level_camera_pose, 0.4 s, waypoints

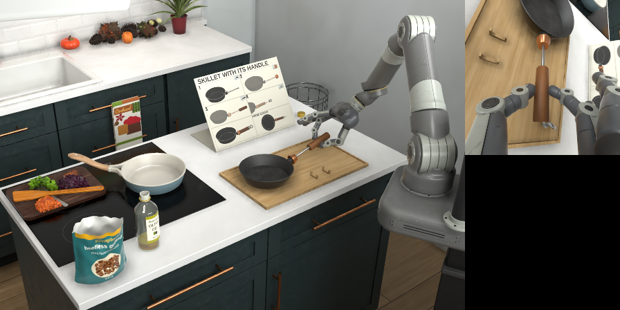R 336 1100 2062, -68 72 -10, -61 -49 63, 20, tips 0 -24 175, 30 95 176, 0 20 177, -30 95 176. Base. Camera 2099, 0 49 87, 100 0 0
R584775766432572490439451563020t500500500i500500500m500500500r500500500 B500500500

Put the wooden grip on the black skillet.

R576777760432573491439451563006t500513496m500480492 B500500499
